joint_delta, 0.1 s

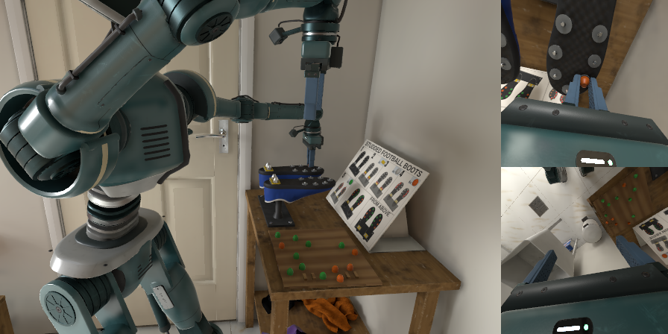R joints 129 2 -97 71 128 -97 69, 411 49 487, 0 0 -100, 0 100 0, 110. L joints 36 76 -31 47 78 -85 -13, 353 714 167, 3 1 -100, -38 92 0, 16. Torso joints 437. Base. Camera 475 -613 583, -26 91 -32, 96 28 2

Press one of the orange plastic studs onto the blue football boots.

R499491500487500495496500 L512484494479486498490484 T499 B500500500
